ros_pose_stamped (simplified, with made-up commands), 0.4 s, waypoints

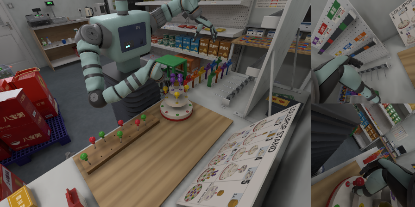R 334 -9 113, 8 2 -100, -20 98 1, 36, tips 13 15 105, 18 63 106, 3 63 106. L 420 202 357, 0 0 -100, -87 -50 0, 81, tips 13 10 103, 18 -89 104, 3 -90 105. Base. Camera 838 -525 577, -60 52 -61, 69 72 -7
right_pose: {position: {x: 0.3342, y: -0.0090, z: 0.1133}, orientation: {x: -0.101, y: 0.994, z: 0.007, w: 0.043}}
right_gripper: {position: 0.0358}
right_thumb: {thumb_x: 0.0133, thumb_y: 0.0146, thumb_z: 0.1048}
right_index: {index_x: 0.0183, index_y: 0.0629, index_z: 0.1056}
right_middle: {middle_x: 0.0027, middle_y: 0.0631, middle_z: 0.1058}
left_pose: {position: {x: 0.4201, y: 0.2019, z: 0.3570}, orientation: {x: 0.866, y: -0.500, z: -0.001, w: 0.001}}
left_gripper: {position: 0.0806}
left_thumb: {thumb_x: 0.0127, thumb_y: 0.0103, thumb_z: 0.1033}
left_index: {index_x: 0.0178, index_y: -0.0890, index_z: 0.1043}
left_middle: {middle_x: 0.0034, middle_y: -0.0895, middle_z: 0.1052}
base: {forward: 0.0000, left: 0.0000, turn_left: 0.000}

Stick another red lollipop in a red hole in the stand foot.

right_pose: {position: {x: 0.3245, y: -0.0734, z: 0.1726}, orientation: {x: 0.026, y: 1.000, z: -0.009, w: 0.014}}
right_gripper: {position: 0.0404}
right_thumb: {thumb_x: 0.0123, thumb_y: 0.0126, thumb_z: 0.1048}
right_index: {index_x: 0.0183, index_y: 0.0651, index_z: 0.1058}
right_middle: {middle_x: 0.0037, middle_y: 0.0661, middle_z: 0.1058}
left_pose: {position: {x: 0.4200, y: 0.2017, z: 0.3571}, orientation: {x: 0.866, y: -0.500, z: -0.001, w: 0.001}}
